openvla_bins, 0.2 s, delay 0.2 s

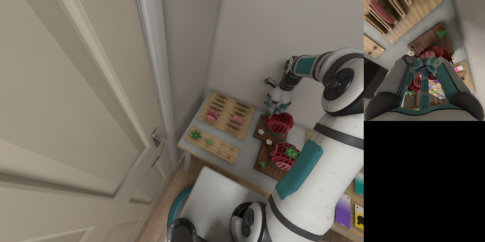R 471 -57 796, 8 62 78, 88 33 -35, 8, tips 0 -10 145, 10 -2 147, 7 12 147, -7 12 147, -11 -2 146. Base. Camera 831, 0 -50 -87

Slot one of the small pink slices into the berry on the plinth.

129 131 131 129 128 128 0 128 128 128 128 128 128 128 128 128 128 128 128 128 128 128 128 128 128
